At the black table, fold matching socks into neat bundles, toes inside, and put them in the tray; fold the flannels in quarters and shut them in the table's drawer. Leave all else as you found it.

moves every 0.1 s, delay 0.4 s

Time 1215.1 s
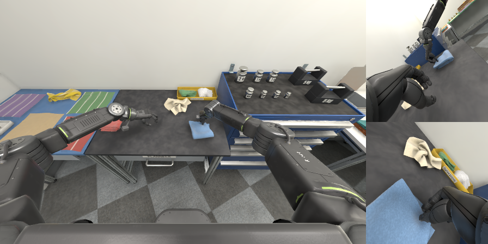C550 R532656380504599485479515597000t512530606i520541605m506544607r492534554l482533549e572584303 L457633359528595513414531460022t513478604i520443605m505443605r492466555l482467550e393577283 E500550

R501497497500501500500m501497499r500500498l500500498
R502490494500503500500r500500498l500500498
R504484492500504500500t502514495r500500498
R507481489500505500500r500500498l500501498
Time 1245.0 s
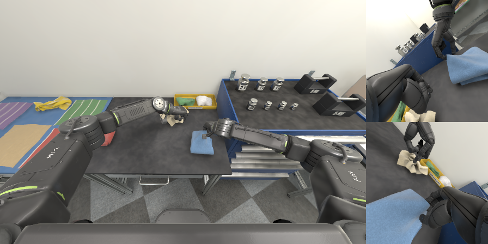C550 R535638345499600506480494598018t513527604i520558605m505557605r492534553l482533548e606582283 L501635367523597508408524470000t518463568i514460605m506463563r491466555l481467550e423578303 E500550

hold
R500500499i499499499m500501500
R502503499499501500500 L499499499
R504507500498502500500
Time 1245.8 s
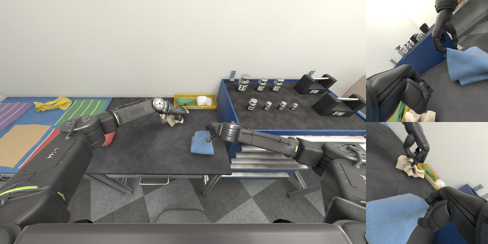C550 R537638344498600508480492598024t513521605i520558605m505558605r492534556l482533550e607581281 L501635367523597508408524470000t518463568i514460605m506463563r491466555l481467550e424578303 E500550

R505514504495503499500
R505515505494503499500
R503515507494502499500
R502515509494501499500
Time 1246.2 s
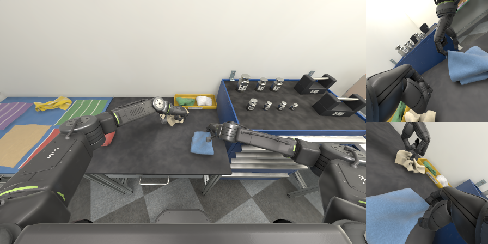C550 R538642345499600504483496598024t513521605i520558605m505558605r492534556l482533550e606582281 L501635367523597508408524470000t518463568i514460605m506463563r491466555l481467550e424578303 E500550

R501511513494500499500i500500501
R500506517495500499500
R500501520496500499500m500500499
R500498521497500499500
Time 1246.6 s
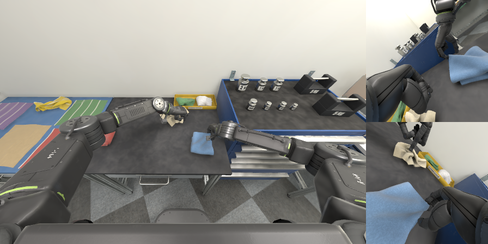C550 R540648348500600496486504599024t513521605i520558605m505558605r492534556l482533550e604584283 L501635367523597508408524470000t518463568i514460605m506463563r491466555l481467550e424578303 E500550

R499495517i500500499
R499493513501498500500m501500500
R498490508502497500500
R498487505504497501500i500501500
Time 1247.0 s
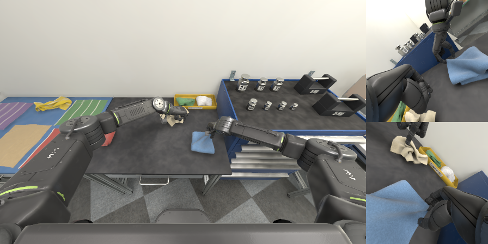C550 R540649353501600491485509599024t513521605i520558606m505558605r492534556l482533550e600583287 L501635367523597508408524470000t518463568i514460605m506463563r491466555l481467550e424578303 E500550

R497483503504497501500e502492503
R496482502504497501500m500499501
R496482502503497500500
R496484500502497500500
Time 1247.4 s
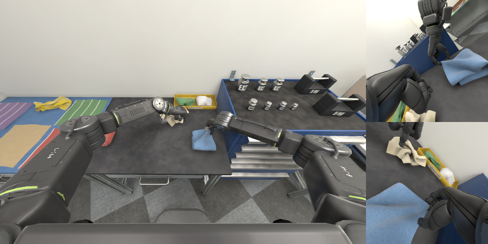C550 R539646357501600493483507598024t513521605i520558605m506558605r492534556l482533550e599582289 L501635367523597508408524470000t518463568i514460605m506463563r491466555l481467550e423578303 E500550

R498488500
R499493499
Rm499500500
hold
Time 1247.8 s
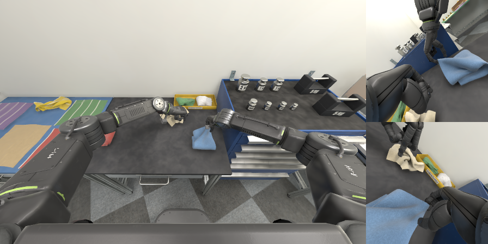C550 R538641358501600496479504598024t513521605i520558605m506558606r492534556l482533550e600580289 L501635367523597508408524470000t518463568i514460605m506463563r491466555l481467550e424578303 E500550

hold
hold
hold
R499499499
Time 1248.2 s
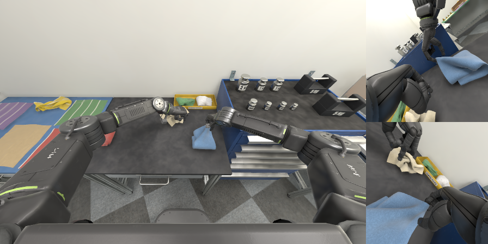C550 R538640358501600496479504598024t513521605i520558605m505558605r492534556l482533550e600579289 L501635367523597508408524470000t518463568i514460605m506463563r491466555l481467550e423578303 E500550

Rm501500499
hold
R499499499
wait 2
R499496494501500500500
R499493489502500501500m500499500
R500489483503500501500
R500488479504500501500i500500501
R500487476504500501500
R500487474505500501500
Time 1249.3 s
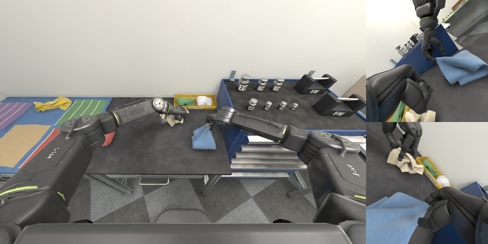C550 R538639357501600497479503598025t513521605i520558605m506558605r492534556l482533550e601579289 L501635367523597508408524470000t518463568i514460605m506463563r491466555l481467550e424578303 E500550

R500488473505500501500i500499500
R500490471505499501500m500500501
R500491470505499501500
R501493470504498501500
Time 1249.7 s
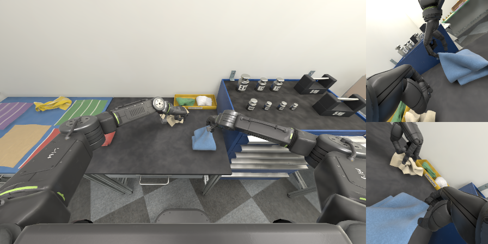C550 R538635350499600502479498598024t513521605i520558606m505558605r492534556l482533550e606578285 L501635367523597508408524470000t518463568i514460605m506463563r491466555l481467550e423578303 E500550

R501494471504498501500i499500499e513496485
R501495473504498501500
R501496476504498501500
R501497480504498501500m500501500
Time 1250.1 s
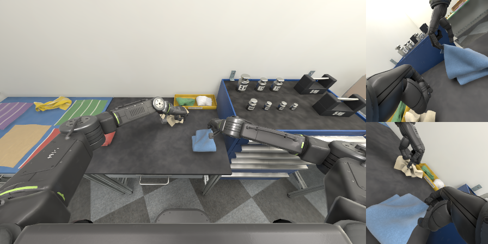C550 R538632342498600507478493597024t513521605i520558606m505557606r492534556l482533550e610578279 L501635367523597508408524470000t518463568i514460605m506463563r491466555l481467550e424578303 E500550

R500498486m500501499
hold
hold
Ri500499500
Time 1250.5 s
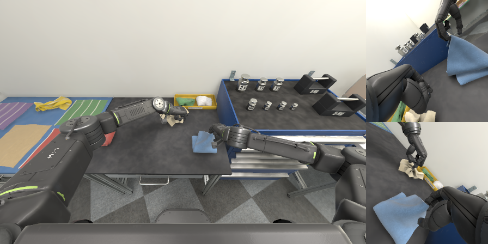C550 R539631334497599512476488596024t513521605i519558605m505557606r492534556l482533550e614577274 L501635367523597508408524470000t518463568i514460605m506463563r491466555l481467550e424578303 E500550

hold
Ri501499500
Rt500505500i500495500m500496500
hold
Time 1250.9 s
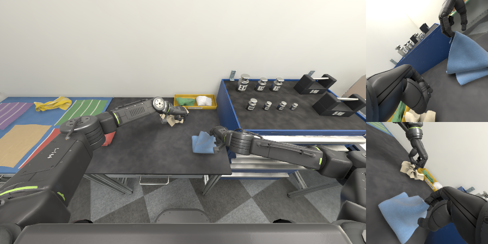C550 R539630332496599514475486596024t513521605i520558605m505558605r492534556l482533550e615577273 L501635367523597508408524470000t518463568i514460605m506463563r491466555l481467550e424578303 E500550

Rt500505500i500495500m500496500
Rt500505500i500495500m500496500
Rt500504500i500495500m500496501
Rt500504500i500495500m500496501
Rt500505500i500494500m500495500
Rt500505500i500494500m500494500
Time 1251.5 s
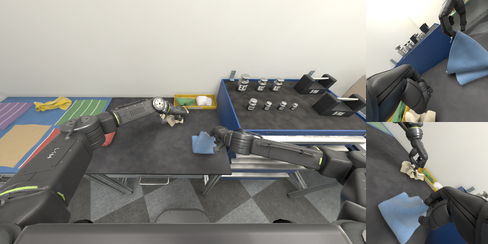C550 R539630332496599514475486596014t513527605i520553605m505553605r492534556l482533550e615577273 L501635367523597508408524470000t518463568i514460605m506463563r491466555l481467550e424578303 E500550

Rt500505500i500494500m500494500
Rt500505500i500493499m500495500
Rt500507500i499493498m500494500
Rt500508499m500494499
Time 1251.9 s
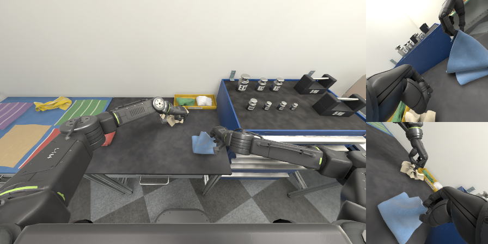C550 R539630332496599514475486596003t513532605i520546606m505547605r492534556l482533550e615577273 L501635367523597508408524470000t518463568i514460605m506463563r491466555l481467550e424578303 E500550

Rt500508497m500497498
Rt501515495i497491496m499494497r500500498l500500499
Rt502521493i496488495m499493496l500500498
Rt503521492i495488495r500500497l501500498
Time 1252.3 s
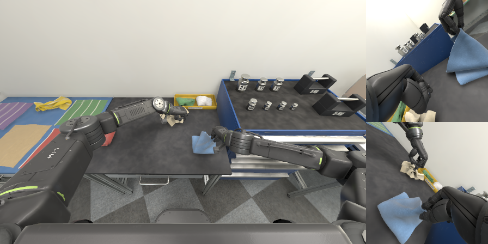C550 R539630332496599514475486596000t512533606i522544606m505542606r492534556l482533550e615577273 L501635367523597508408524470000t518463568i514460605m506463563r491466555l481467550e424578303 E500550

Rt502520493l501500498
Rm500494497r500500498l501500498
Rr500500498l500500498
Rr500500498l500500498
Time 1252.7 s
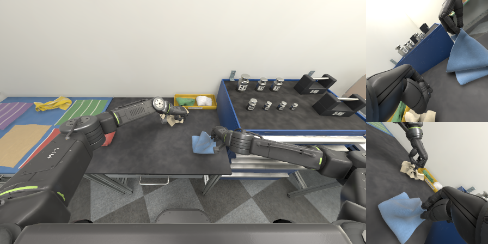C550 R539630332496599514475486596000t513536605i523543606m504538605r492534553l482533548e615577273 L501635367523597508408524470000t518463568i514460605m506463563r491466555l481467550e424578303 E500550

Rm499493496r500500498l500500498
Rr500500498
Rr500500498l500501498
Rr500501498
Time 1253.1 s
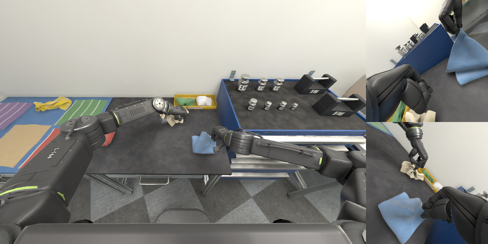C550 R539630332496599513475486596000t512536605i520543606m506539605r492534550l483533545e615577273 L501635367523597508408524470000t518463568i514460605m506463563r491466555l481467550e424578303 E500550

hold
Rm500503500
hold
Rm500503500
Rm500504501
Rt503519493m500504501
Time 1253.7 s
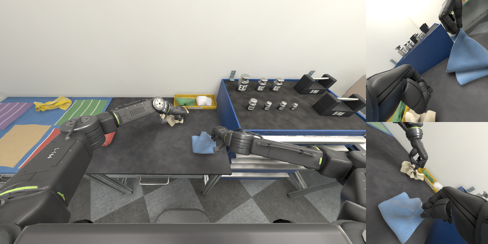C550 R539630332496599513475486596000t512536605i520544606m506540605r492535548l482534544e615577273 L501635367523597508408524470000t518463568i514460605m506463563r491466555l481467550e424578303 E500550

Rm500505502
Rm499505502
Rm499505502
Rm499505502
Rm500505502
Rm500505502
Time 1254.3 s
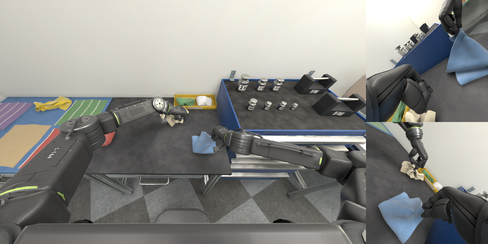C550 R539630332496599514475486596000t511537605i520544606m505544605r492535548l482534544e615577273 L501635367523597508408524470000t518463568i514460605m506463563r491466555l481467550e424578303 E500550

Rm500505501
Rm500505501
Rm500505501
Rm500505501
